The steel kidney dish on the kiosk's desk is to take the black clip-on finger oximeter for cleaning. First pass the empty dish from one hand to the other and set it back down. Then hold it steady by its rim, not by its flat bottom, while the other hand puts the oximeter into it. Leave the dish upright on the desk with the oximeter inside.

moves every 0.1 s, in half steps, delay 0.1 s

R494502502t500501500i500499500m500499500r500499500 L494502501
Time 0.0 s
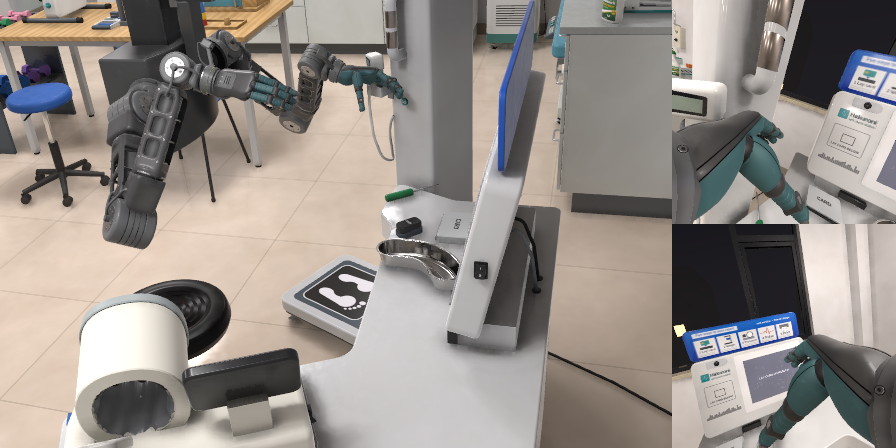C530 R461643643575560528555467423096t515488623i521606624m504606625r487607622e371697612 L518684734541561432409518462096t515512623i521394624m504394625r488393622e453723820

R504506505500498500500t500512501i500488501m500488500r500488500 L496506500
R516514506498494501500t500511501i500487501 L492502492
R531528511494490501500t500515501i500487501m500488500r500489500 L487502480496496502500
R547540517489484500500t500513500i500488500m500488500r500489500 L484504468494492502500
R559550520487480499500t500513500i500488500m500488500r500488500 L490520463495486504500
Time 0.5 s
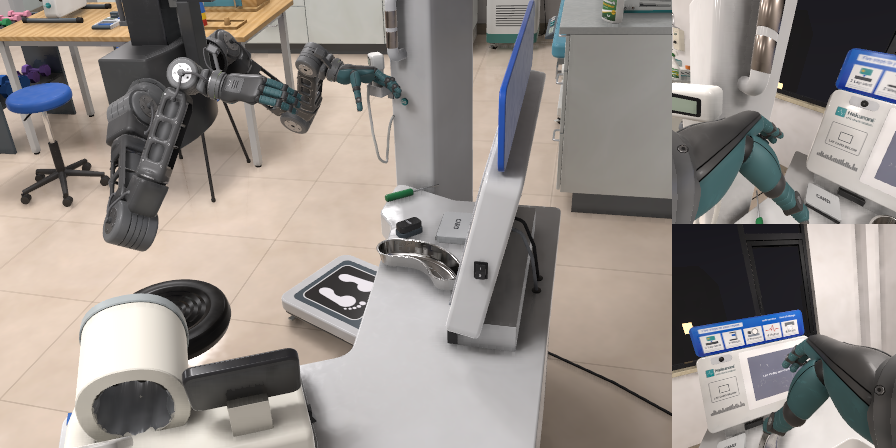C530 R465648645573561530559465428075t515502624i521591626m504593625r488594622e372699613 L517683732540563433409517461096t515512623i521394624m504394625r488393622e455722817

R566554522488478498500t500511500i500490500m500488500r500488500 L504540463499478507500
R567556524488478498500t500505500i500496500m500495500r500495500 L514560468500472511500
R567556524487478499500t500503500i500497500m500495500r500495500 L520570470501468513500e493508453
R567556524487478499500t500502500i500498500m500499500 L520578472502466514500e492506451
R569554525487478499500t501511499i500492499m500496499 L523578473502464514500e490506447
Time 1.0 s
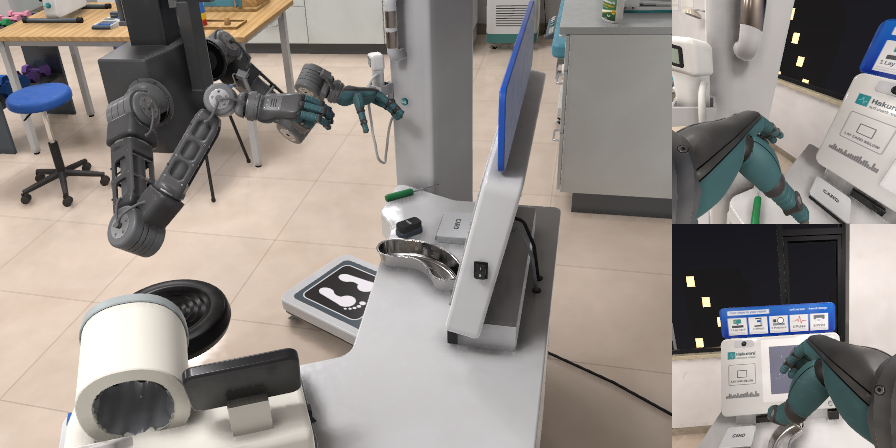C530 R482663652566565537572457446051t515514624i521580626m504580625r488581622e373705617 L519697723549567444420510441096t515512623i521394624m504394625r488393622e453725805

R569554525487478499500t500504500i500497500m500498500 L523578473501464513500e489504444
R567556524488476498500t500499500i500501500m500499500 L525578472501466513500e490500441
R567556524488476498500 L523576473502468514500e490496441
R567556524487478499500 L521572473502468514500e492492440
R567552524487478499500 L516560478500474511500
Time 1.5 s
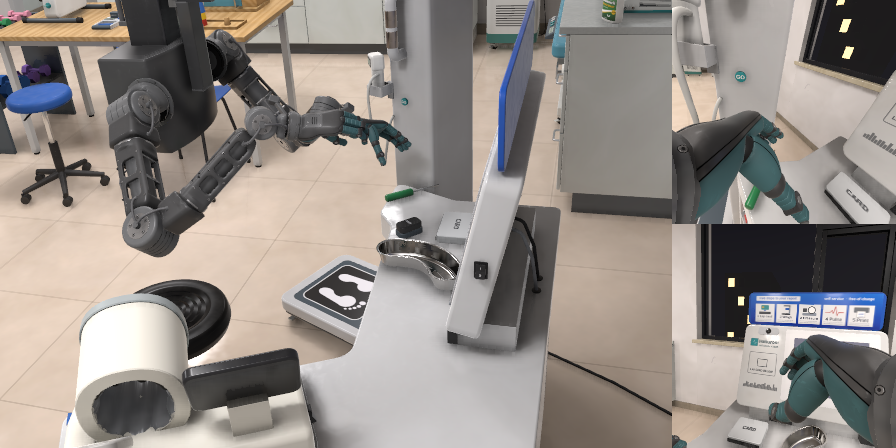C530 R500678659558569542581451468047t515516624i521578625m504578625r488579622e380708620 L526718717556574462442502419096t515512623i521394624m504394625r488393622e451726790

R564552522488480498500 L513542484501482506500
R552542519491484499500 L508522492502490504500
R534530514493488499500
R518516507
hold
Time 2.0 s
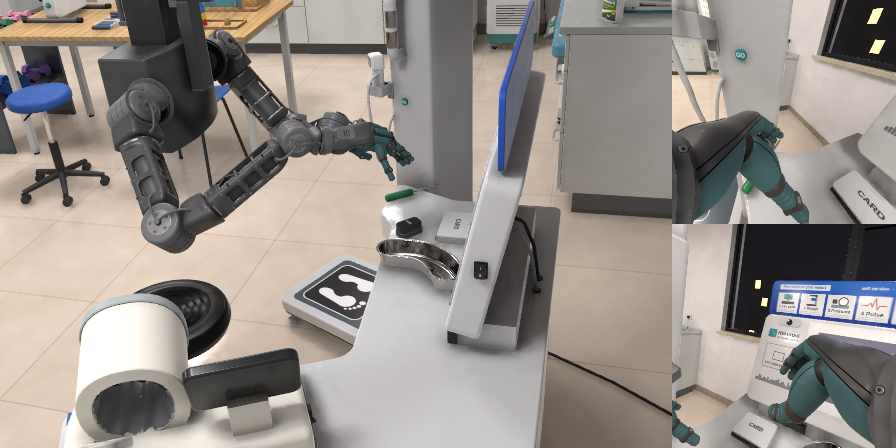C530 R513689664552573544584448486048t515516624i521578625m504578625r488579622e390708623 L528726714557577469452500412096t515512623i521394624m504394625r488393622e450724781

R500502500500500500500
hold
hold
B501500495
B502500484
B505500468
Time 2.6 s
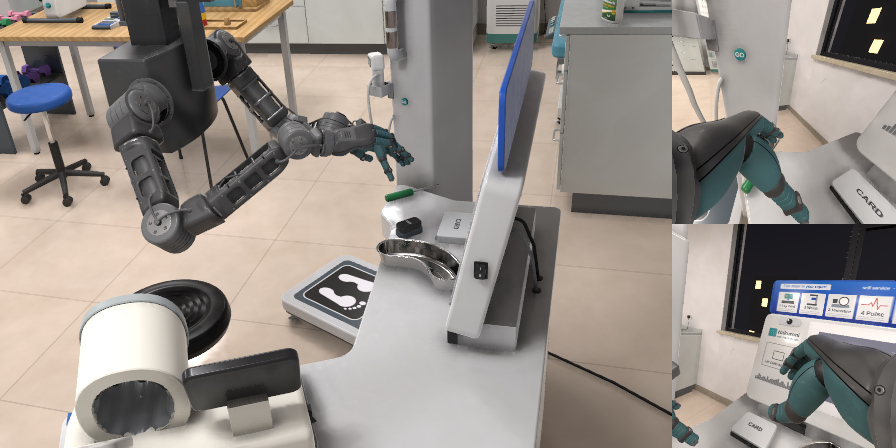C530 R513689662553573544584448485048t515516624i521578625m504578625r488579622e390709624 L528726713556577469451500413096t515512623i521394624m504394625r488393622e450724781

B507500453
B509501441
B510501433
R501500502 B511501429
B510502429
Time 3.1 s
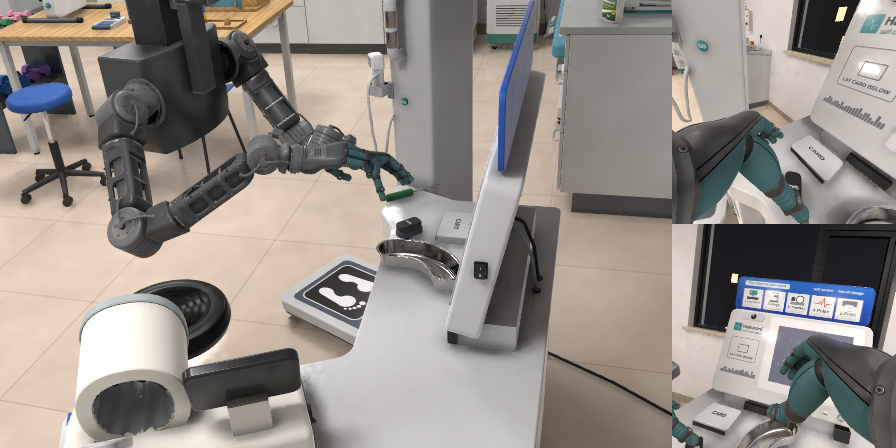C530 R497689635560573532579448468048t515516624i521578625m504578625r488579622e371709622 L522726681549577458435500424096t515512623i521394624m504394625r488393622e458724766

B509502434
B508502442
B507502454
B505502468
L501500501 B502501484
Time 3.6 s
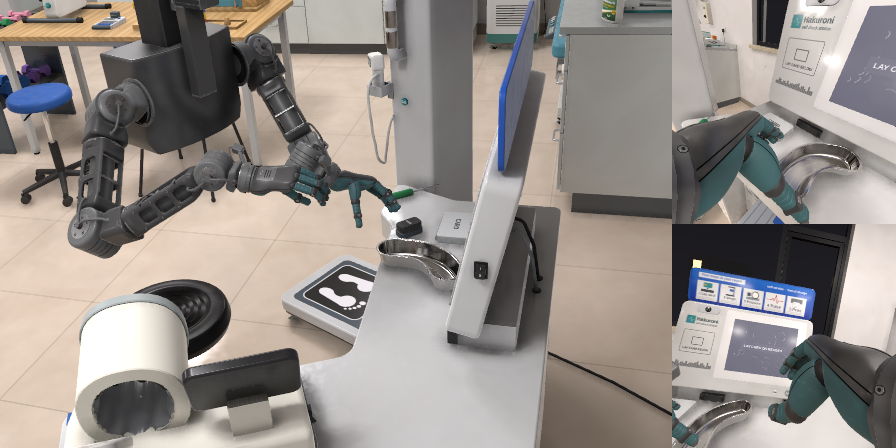C530 R475689610566573519571448452048t515516624i521578625m504578625r488579622e347709625 L509726650539577449420500440096t515512623i521394624m504394625r488393622e465724745

hold
hold
hold
hold
hold
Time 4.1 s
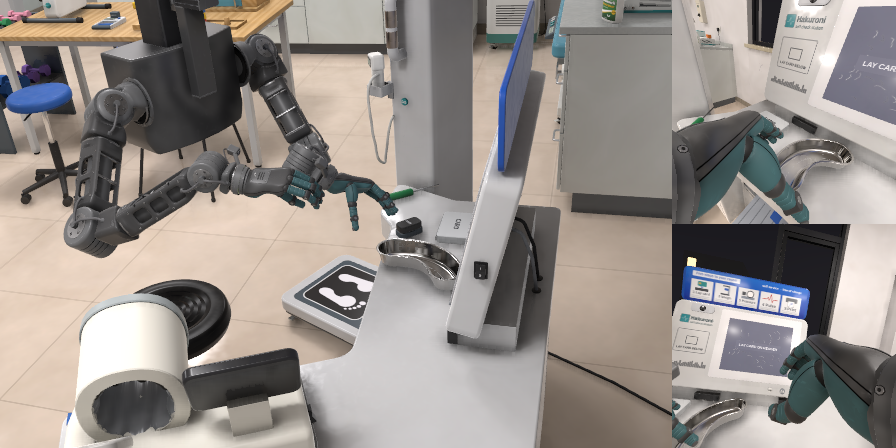C530 R473689609566573518570448451048t515516624i521578625m504578625r488579622e345709626 L508726649538577448419500441096t515512623i521394624m504394625r488393622e466724743

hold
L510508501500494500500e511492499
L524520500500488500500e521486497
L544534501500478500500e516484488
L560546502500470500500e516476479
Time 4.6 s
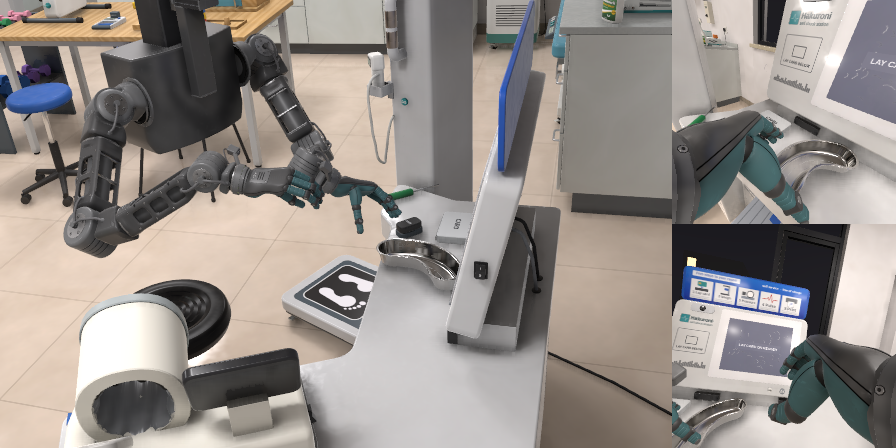C530 R473689609566573518570448451048t515516624i521578625m504578625r488579622e345709626 L511729649541577450423500437096t515512623i521394624m504394625r488393622e468722743

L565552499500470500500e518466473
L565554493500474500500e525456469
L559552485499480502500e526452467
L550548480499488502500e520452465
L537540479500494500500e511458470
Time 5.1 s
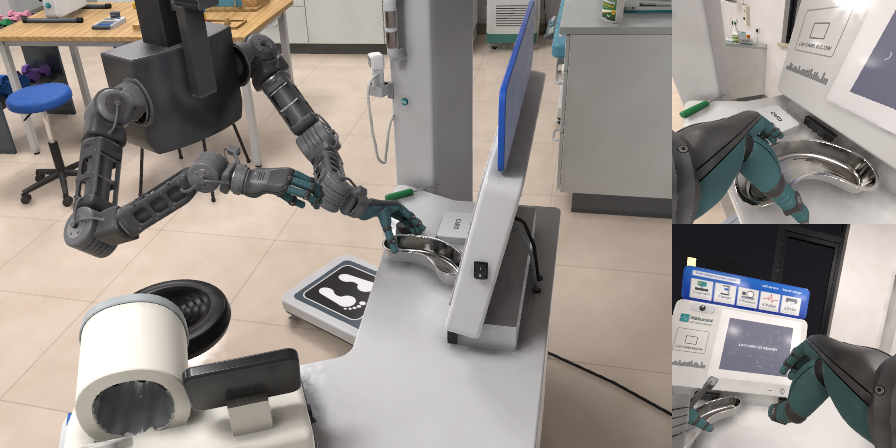C530 R473689609566573518570448451048t515516624i521578625m504578625r488579622e345709626 L528743647552576461440500420096t515512623i521394624m504394625r489391621e473713735

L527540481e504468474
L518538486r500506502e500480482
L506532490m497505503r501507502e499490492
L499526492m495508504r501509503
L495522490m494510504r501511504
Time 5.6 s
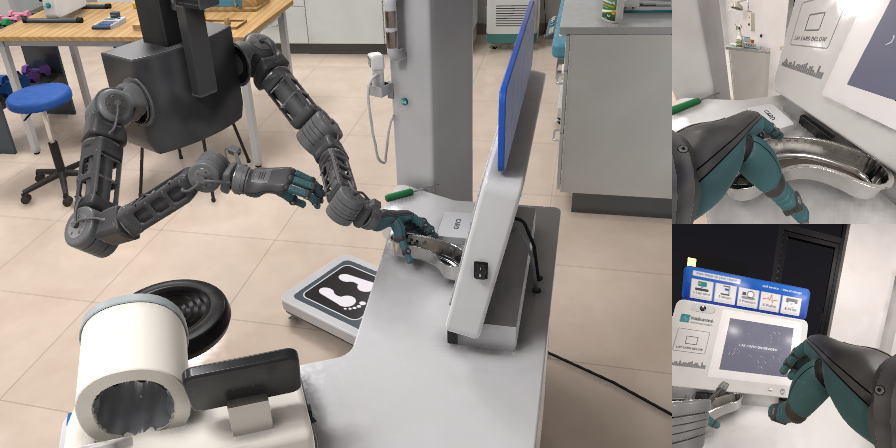C530 R474689609566573518570448451048t515516624i521578625m504578625r488579622e345709626 L535748645555576465442504418096t515512623i521394624m509386623r487389620e475704728

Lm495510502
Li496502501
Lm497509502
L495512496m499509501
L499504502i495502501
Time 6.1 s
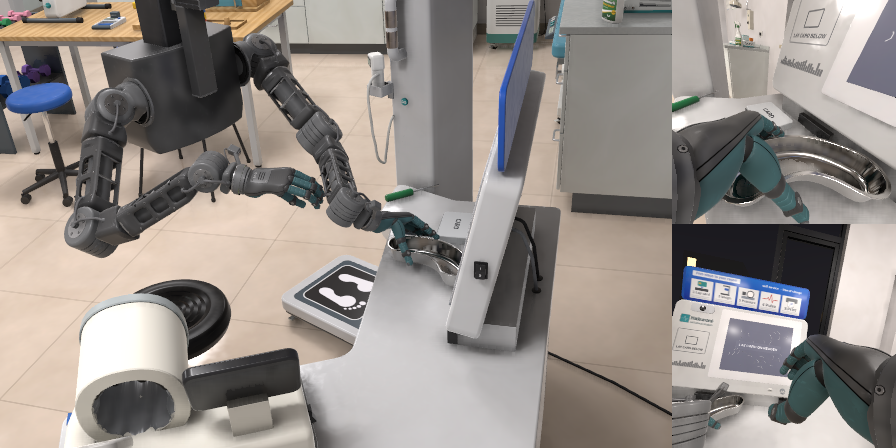C530 R474689609566573518570448451048t515516624i521578625m504578625r488579622e345709626 L535748644554576464442503419096t515512623i524393624m502392626r487393622e475704728

L505496507i494502501
L518498510496498505500m501507501e521496513
L528506514499496504500m501506500r501502500e519488506
L525514508m502504500r501500500e511488499
L511514499497500503500i500498500m502497500r500497499e504490495
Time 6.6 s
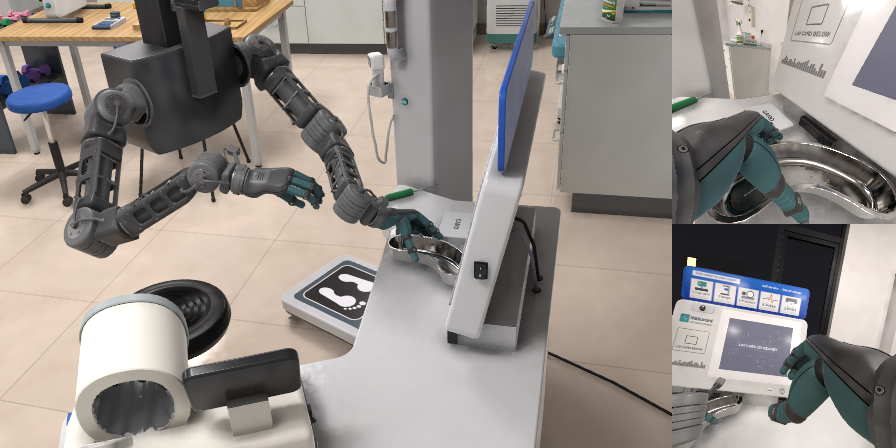C530 R473689609566573518570448451048t515516624i521578625m504578625r488579622e345709626 L539748647553577464443501418096t515512623i518396624m502400626r488398623e478703730

L503510497i502499500m502494499r500496499
Li503499500m501494499r500496499
hold
hold
Lt500495501i500505501m500506500r500506500
Lt500488501i500512501m500512500r500512500
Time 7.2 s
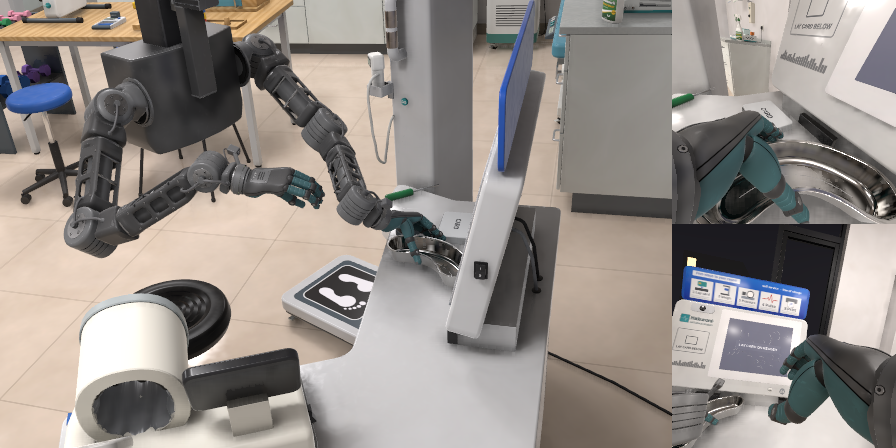C530 R473689609566573518570448451048t515516624i521578625m504578625r488579622e345709626 L540750647553577463443500418096t515512623i521394624m504394625r488393622e478702730

Lt500486501i500514501m500512500
Lt500487500i500512500m500512500r500511500
Lt500491500i500511500m500512500r500511500
Lt500502500i500499500m500512500r500511500
Lt500483501i500508501m500501500r500504500
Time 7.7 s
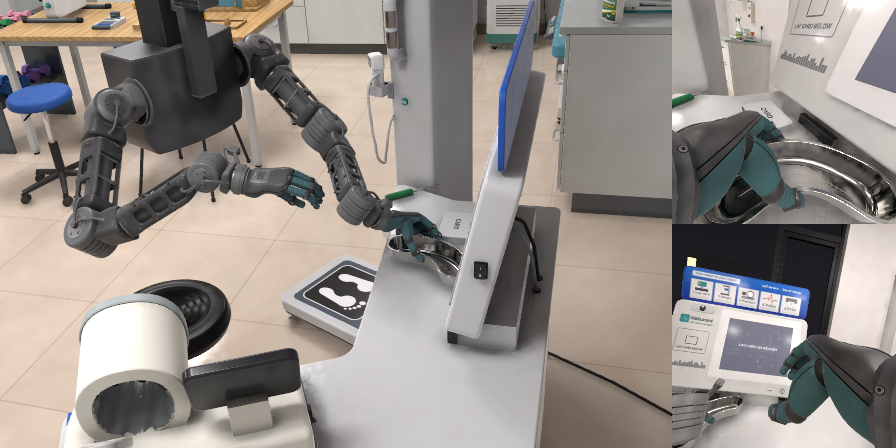C530 R473689609566573518570448451048t515516624i521578625m504578625r488579622e345709626 L540750647553577463443500418073t515498624i521409625m504411625r488409622e478702730

Lt502464497i500516500m500503499
Lt503450491i500525498m501507499
R507506501499498502500 Lt503456491i499527498m501511498r500507499
R517514502496496502500 Lt504458491i499530497m500515498
R533526502496492502500 L498496499i499531497
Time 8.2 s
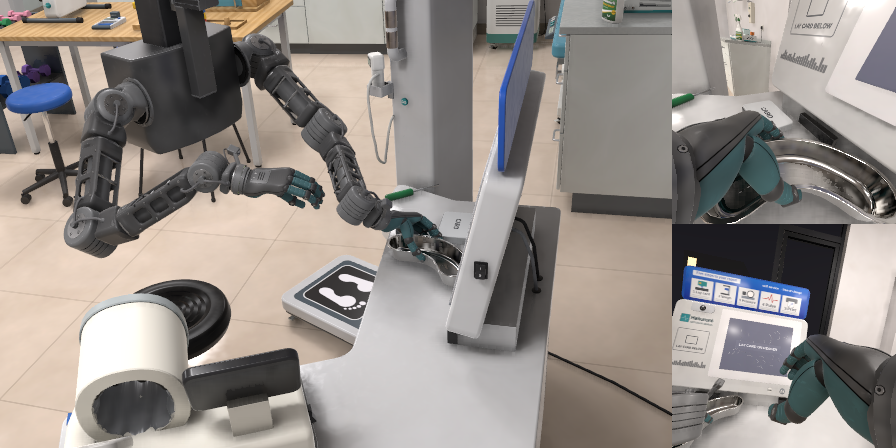C530 R474690609566573518571448452048t515516624i521578625m504578625r488579622e345709626 L540750647553577463443500418068t514492624i521408625m504410625r488413622e478702730

R544534501493488502500 L493492499500502500500r500508500
R550540501490486505500 L483490498500508500500
R551544502490484505500 L472488499500512500500t504456491i500529498
R553544504489484504500 L466482497500520500500
R553544504489486504500 L464474492500526500500
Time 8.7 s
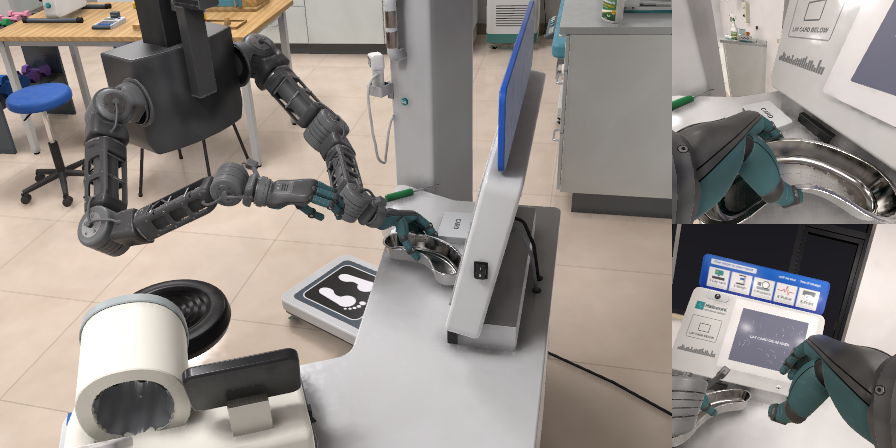C530 R485699610561576520577448463048t515516624i521578625m504578625r488579622e354708626 L536748646551577461439500421069t515494624i521409625m504412625r487415622e480704733

R553544504492486503500 L475462486500530500500
R554544502492486503500 L487452481500532500500
R551540502490486505500 L496448478498534499500
R546538503490486505500 L500448479498532499500e531484525
R536530502493490502500 L500460484500524500500
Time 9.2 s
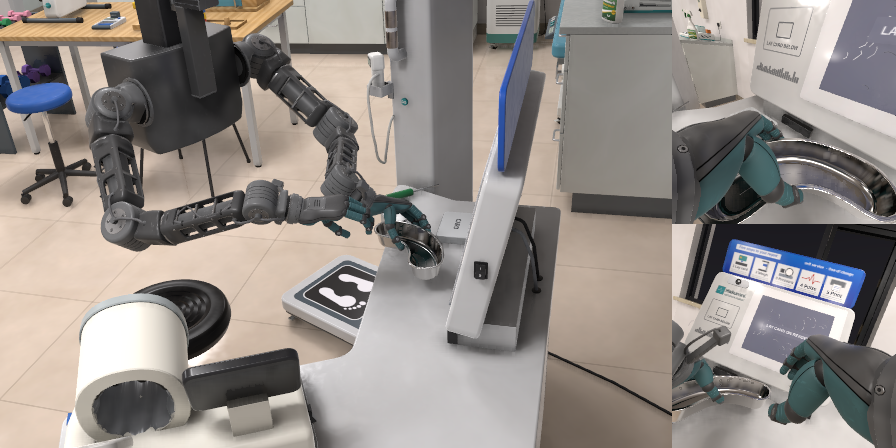C530 R499711611556580521583448479048t515516624i521578625m504578625r488579622e368707628 L530738642538577448420500440069t516494624i521409625m504412625r487415622e487706742

R523520501496494502500 L499472489500516500500
R510510501 L498488493
R503502500
hold
hold
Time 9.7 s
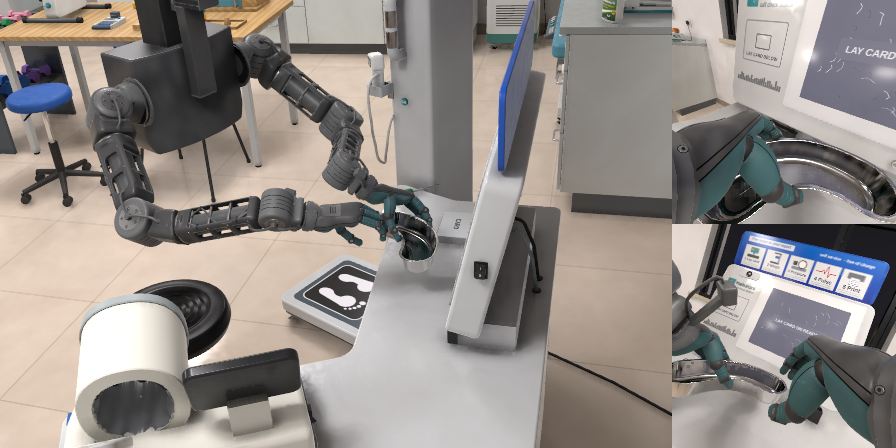C530 R504716611553582521585449485048t515516624i521578625m504578625r488579622e374706629 L530732639531577444413500451069t516494624i521409625m504412625r487415622e490703744

hold
L500500500500502500500t502456491m501513499r501507499
R504502501498500499500t500505500i500495500m500495500r500495500
R514506505
R530512511i500495500m500495500r500495500
R549516517t500504500i500495500m500495500r500495500
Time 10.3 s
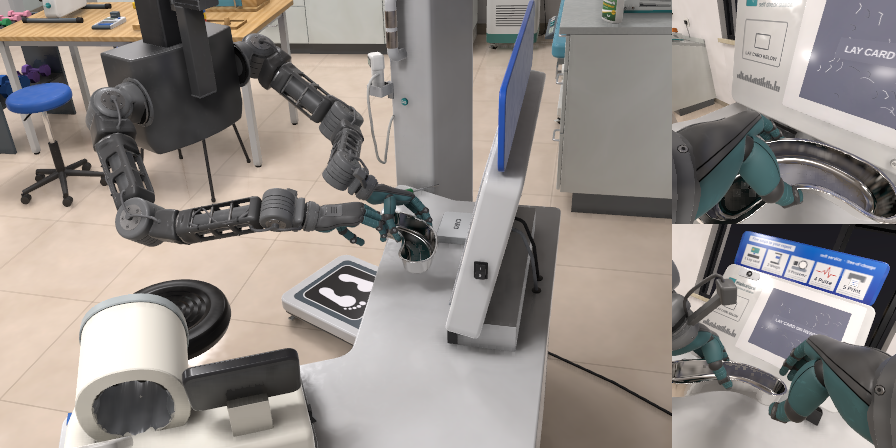C530 R505716612554582520584448486041t515519624i521575625m504575625r488576622e375707630 L530732639531577444412500452069t515494624i521409625m504412625r488415622e490703744

R557522520498500499500t500504500i500495500m500495500r500495500
R555530522t500504500i500495500m500495500r500495500
R546536517t500504500i500495500m500495500r500495500
R535540512t500504500i500495500m500495500r500495500
R527538508t500504500i500495500m500495500r500495500
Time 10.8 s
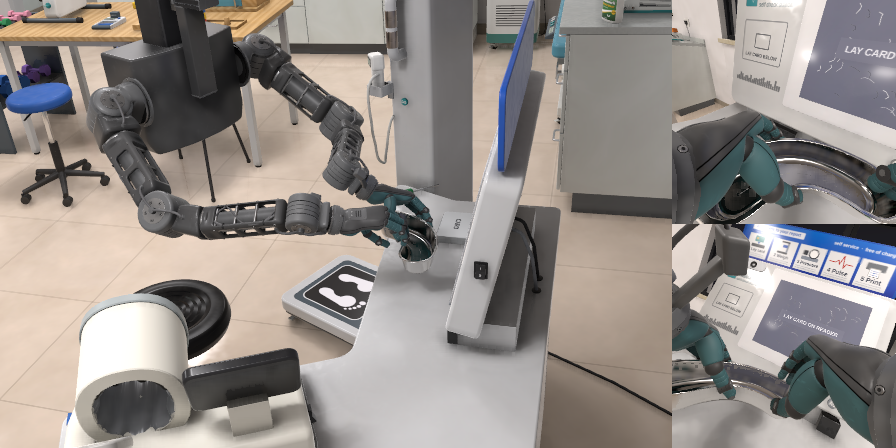C530 R519723617554582520584448486029t515524624i521568626m504568625r488568622e387706636 L530732639531577444412500452069t515494624i521409625m504412625r488415622e490703744

R520532507t500504500i500494500m500495500r500495500
R514524505t500505500i500494500m500495500r500495500
R510518504t500505500i500494500m500495500r500495500
R506510502t500505500i500494500m500495500r500494500
Rt499499500i500494500m500495500r500494500
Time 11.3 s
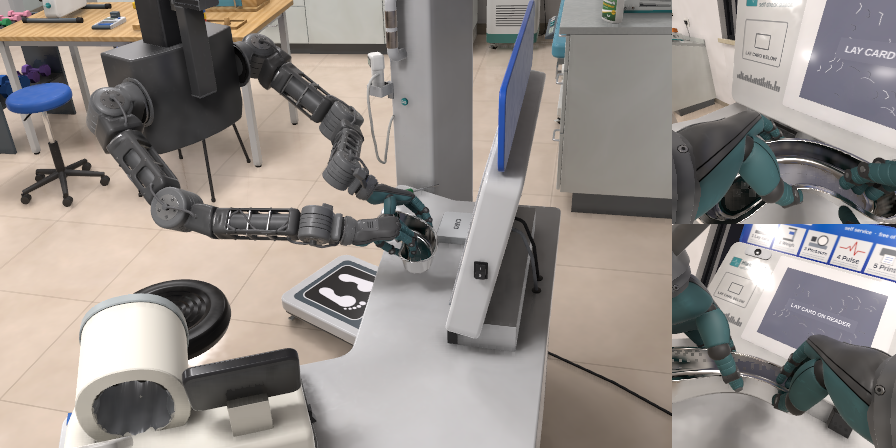C530 R524731618554582520584448486015t516530625i521559626m504560625r488561622e393706640 L530732639531577444412500452069t515494624i521409625m504412625r488415622e490703744

Ri500494500m500495500r500494500
Ri500495500m500495500r500494500
Rt500503499i500498499m500499499r500493500
Rt501513497i499494497m500498499
Rt503527491i499487493m500495497
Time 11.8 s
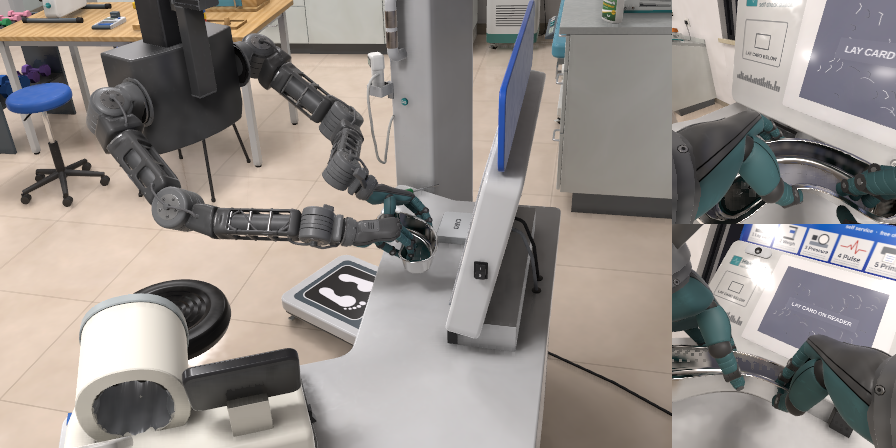C530 R524731618554582520584448486008t515529625i521552626m504553625r487552622e393706640 L530732639531577444412500452069t515494624i521409625m504412625r488415622e490703744

Rt504536483i499484490m500492495
Rt504533484i499483489
Rt503532484i498477488m501493497r501493496
Rt504532484i498475487r502491495
Rt504534482i498474486m501492496 Le492510501
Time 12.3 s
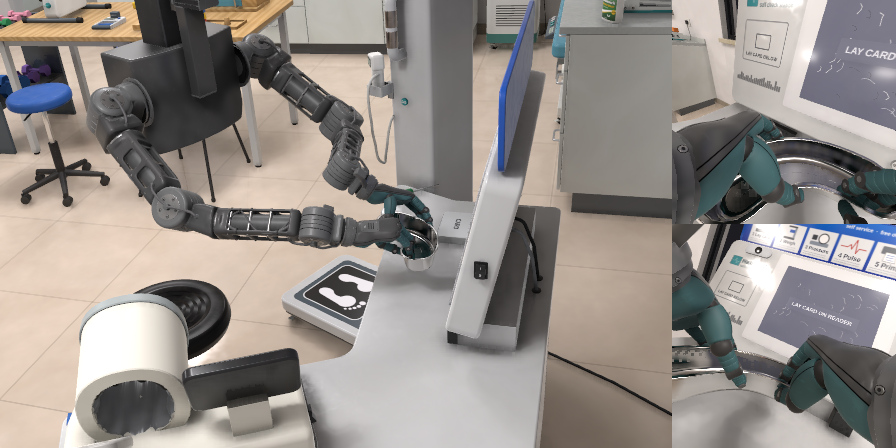C530 R524731619554582519584448486000t516537623i520551625m504550623r487550622e393706640 L530732639531577444413500451069t517494624i521409625m504412625r488415622e490703744

Le474530496
Rt504535481m500493496r501493496 L498500499e460544494
Le453546490
Le450542488
Le445538487
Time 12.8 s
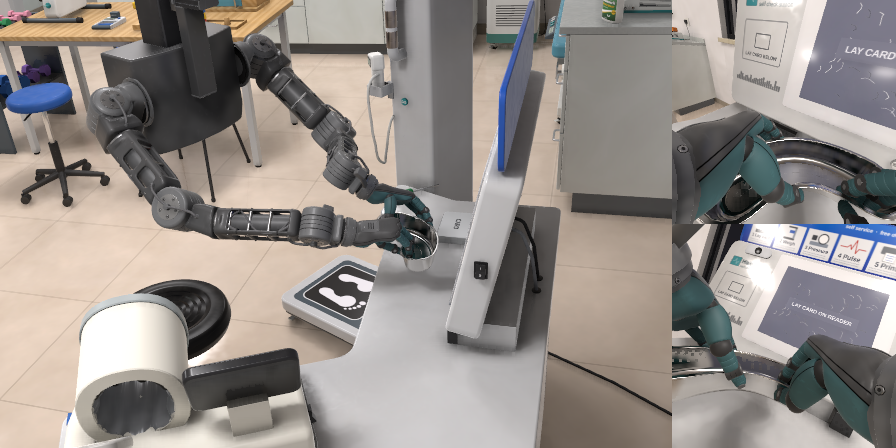C530 R524731618554582520584448486000t516537623i521550625m504549623r487548622e393706640 L530732639531577444412500452069t516494624i521409625m504412625r488415622e483711743

L500500500e442534484
Le439530481
Le438526477
Le436520476
L500500500e445514478
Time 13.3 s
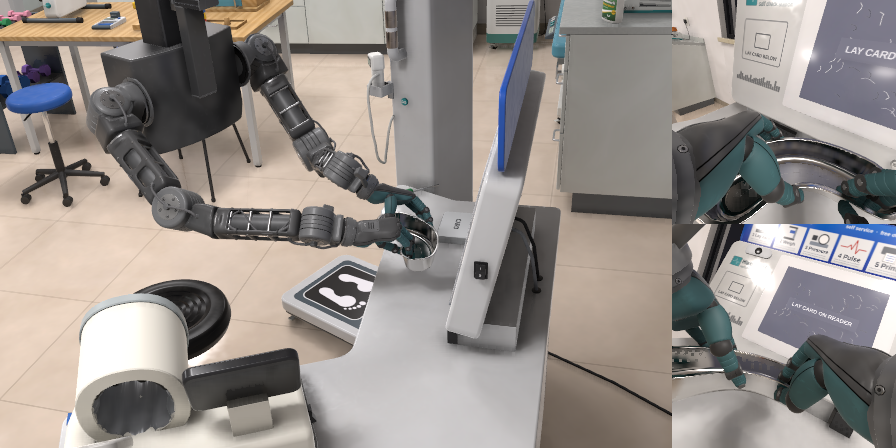C530 R524731619554582520584448486000t516537623i521550625m504549623r487548622e393706640 L530732639530577444412500452069t516494624i521409625m504412625r488415622e468719738

Le468506488
hold
hold
Lt500456491m500513498r501507500
Rt503535482i497474486r502492496
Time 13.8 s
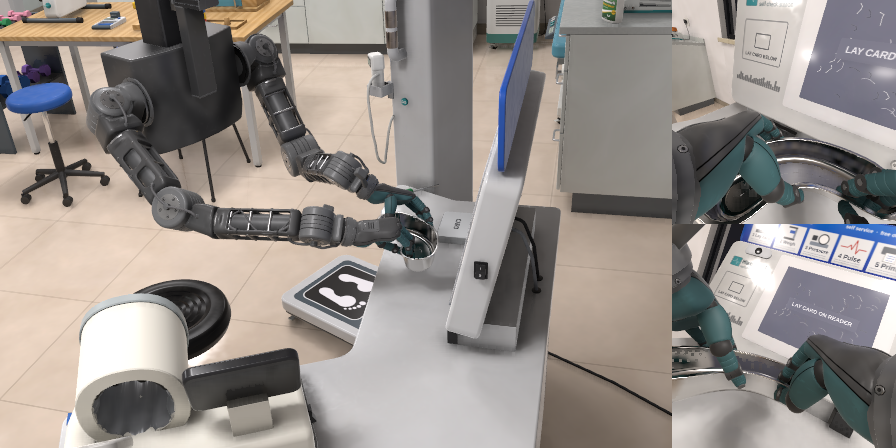C530 R524731619554582520584448486000t516537623i521550625m504549623r487548622e393706640 L530732639531577443412500452069t516494624i521409625m504412625r488415622e461721736

Lt499477498i499515500m500507499r501504500
Lt501500500i500501500m500501500r500500499
Lt500502500i500498500m500498500r500498500
Lt500503500i500496500m500496500r500496500
Lt500510500i500491500m500489500r500489500
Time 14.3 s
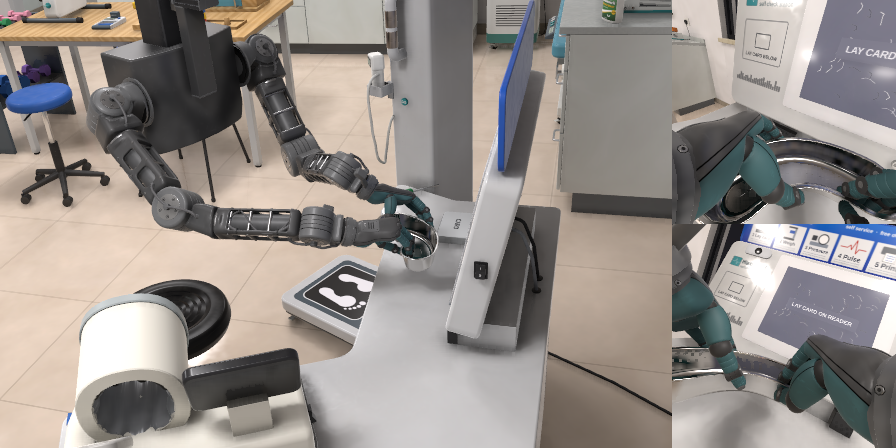C530 R524731619554582520584448486000t516536623i521550625m504548623r487548622e393706640 L530732639531577444412500452073t516497624i521407625m504411625r488414622e461721736

Lt499513500i500490500m500487500r500486500
Lt499509500m500492500
Lt499502500i500499500m500498500
L500496503500498500500i500504501
L496486507e508502507
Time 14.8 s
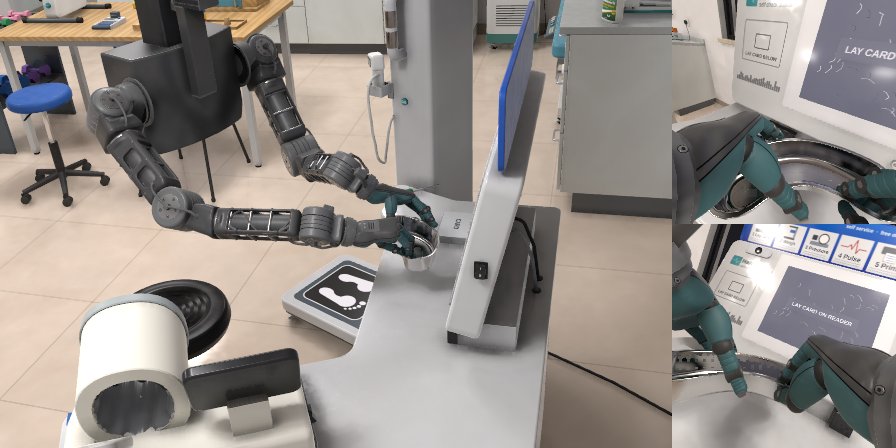C530 R524731619554582519584448486000t516536623i521550625m504548623r487547621e393706640 L530732639531577444412500452096t515509624i521396625m504398626r488399622e461721736

R500502500 L492472515t500499500e519502514
R500508500500500500500 L489456522e534500522
R500522500 L486450531e545498531
R500536500t502536482i497474485m501494497r502494497 L488456540e548498539
R497548500 L491474553e547504552
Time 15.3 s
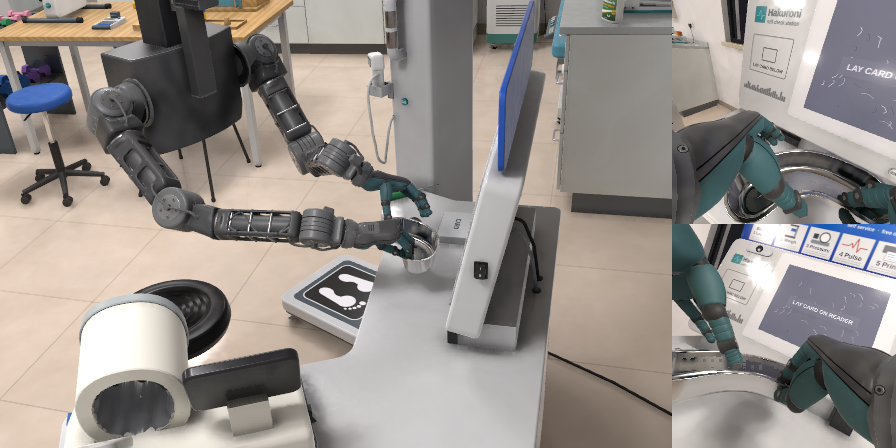C530 R524733618554582519584448486000t516536623i521550625m504548623r487547621e393706641 L527723644532576444413500451092t515507624i521399626m504399626r488399622e467721740

R496554502503500500500 L493496568502502501500e534518564
R496550502 L495514581e505536571
R499538502502500501500 L496524587502502501500e489542573
R498530499 L498528587
R500522500 L500530582502500501500
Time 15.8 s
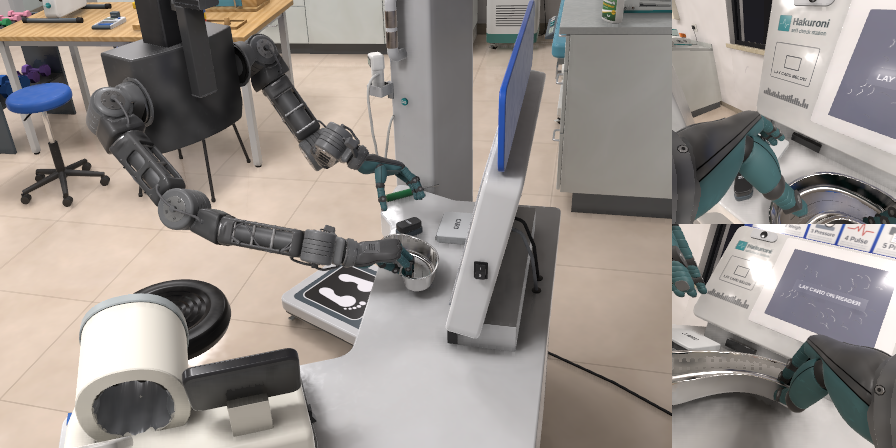C530 R523746619554582520584448486000t516536624i521550625m505548623r488547621e396708645 L525723663530577444412500452092t515507624i521399626m504399626r488399622e472728757

R500518500 L501530581
R498512499 L498534578503502500500
R498508499 L498534575503502500500
L498534572e491510577
Ri497473484r501495497 L498528560502500501500e493504566
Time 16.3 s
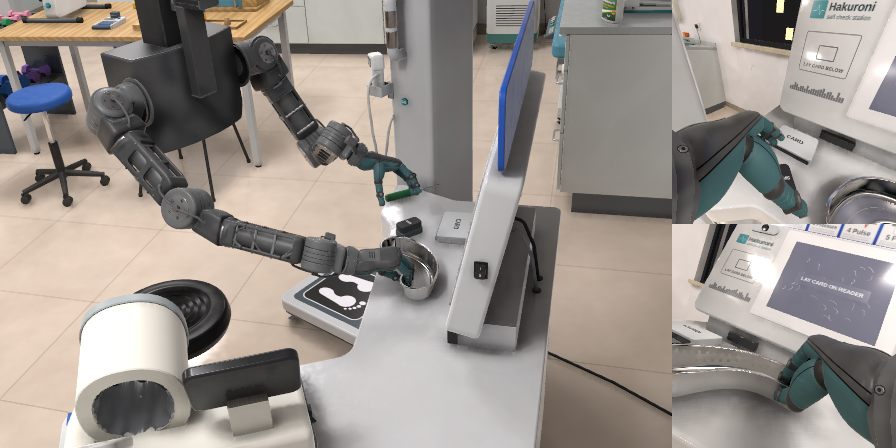C530 R523750618553582520585449486000t516536624i521550625m505548623r488547621e397709647 L525731684529578445412500453092t515507624i521399626m504399626r488399622e469734779

L500520543
L501512523
hold
L502500501
hold
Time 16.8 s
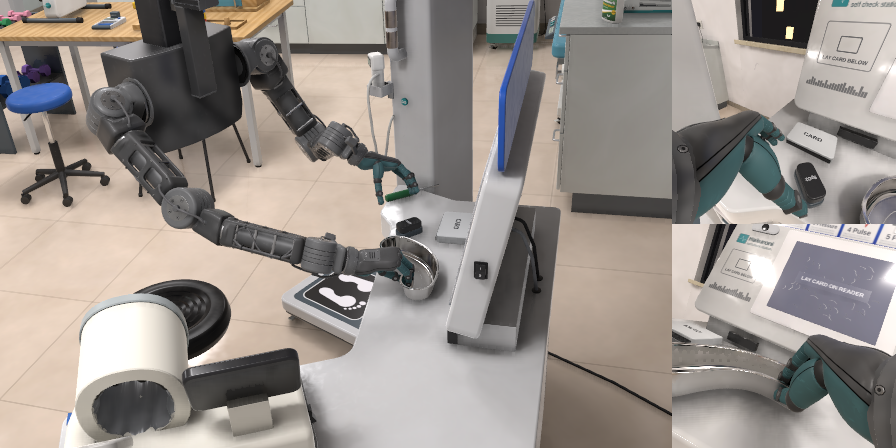C530 R523750619553582520585449486000t516536624i521550625m505548623r488547621e397709647 L525736694529579445411500453092t515507624i521399626m504399626r488399622e467735790

L500500500
Lm500502500
Lt500501500i499499500m500517497r499507500
Lt500503499i496497499m500542483r500536493
Lt500505499i495496498m502552461r501556471
Li495497498m502538455r502549451
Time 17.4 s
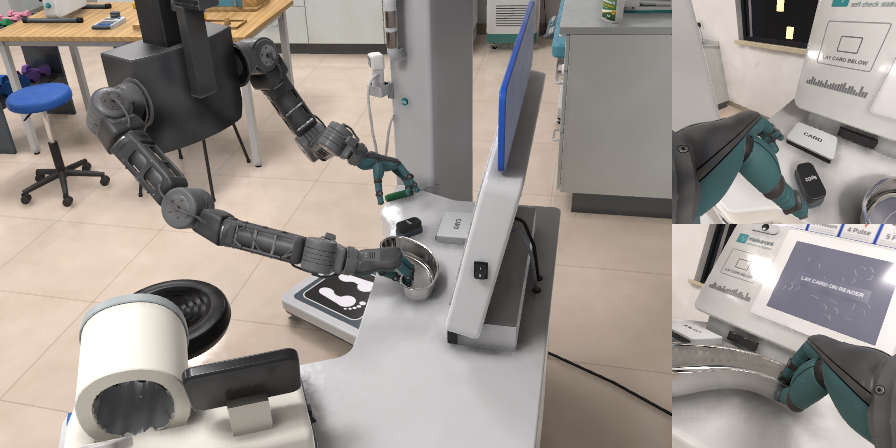C530 R523750618553582520585449486000t516536624i521550625m505548623r488547621e397709647 L525736694529579445412500453080t515508624i519397625m504429617r488421620e467735790

Lm502517466r502526452
hold
Lm500501495r501501490
Lm500500498r500500497
Rt500519493i498485493m500497498r500498499 L501504498t500489501i500504500
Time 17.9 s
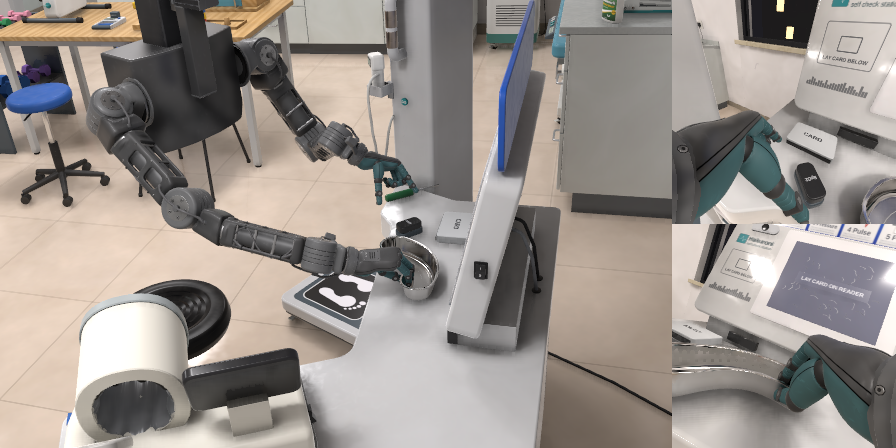C530 R523750618553582520585449486000t516536624i521550625m505548623r488547621e397709647 L525736694529579445412500453069t515512623i515399625m506457575r490460567e467735790

Rt501500500i500499500m500499500r500499500 L504512493i500504500
Rt500498500i500502500m500502500r500502500 L509524481t500492501i500502500
Rt498497499i496506500m500505500r500505500 L514536472t500497500
R500498500t498494500i499512500m500511501r500515500 L516544466
R500494500t498494500i500516500m500512502r500513500 L516546466502500501500i500493498
